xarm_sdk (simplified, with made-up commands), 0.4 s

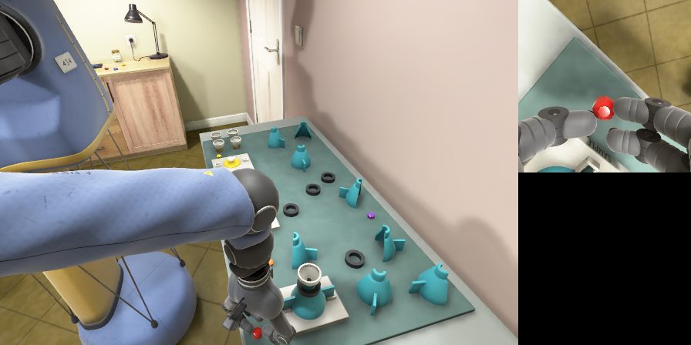R 566 -633 45, 1 0 -100, -71 70 0, 11, tips 0 -19 158, 15 17 160, -15 13 158. Base. Camera 551 -953 668, 9 81 -58, 99 -16 -6
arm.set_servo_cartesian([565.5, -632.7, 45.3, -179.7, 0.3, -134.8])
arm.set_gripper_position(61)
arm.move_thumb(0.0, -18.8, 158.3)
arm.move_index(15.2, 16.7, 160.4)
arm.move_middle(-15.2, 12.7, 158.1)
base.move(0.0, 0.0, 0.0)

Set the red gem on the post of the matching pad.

arm.set_servo_cartesian([569.7, -552.2, 88.9, -179.8, 0.2, -134.7])
arm.set_gripper_position(0)
arm.move_thumb(0.0, -13.7, 156.3)
arm.move_index(15.2, 11.1, 157.9)
arm.move_middle(-15.2, 12.6, 158.1)
